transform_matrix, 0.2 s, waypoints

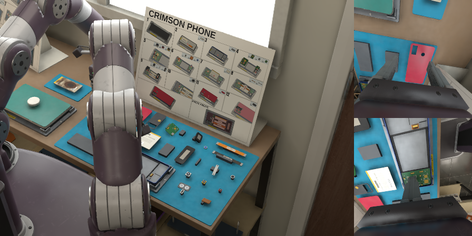R 382 56 37, 0 1 -100, -100 2 0, 0. L 525 217 68, 0 0 -100, 100 -2 0, 78. Base. Camera -397 -586 1066, 63 38 -67, 52 -85 1
right matrix: -0.017 -1.000 0.001 0.382 -1.000 0.017 0.007 0.056 -0.007 0.000 -1.000 0.037; gripper: 0.000
left matrix: 0.021 1.000 0.001 0.525 1.000 -0.021 -0.002 0.217 -0.002 0.001 -1.000 0.068; gripper: 0.078
base: 0.000 0.000 0.000

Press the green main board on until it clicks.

right matrix: -0.017 -1.000 0.000 0.383 -1.000 0.017 0.006 0.056 -0.006 0.000 -1.000 0.029
left matrix: 0.021 1.000 0.000 0.526 1.000 -0.021 -0.002 0.217 -0.002 0.000 -1.000 0.068
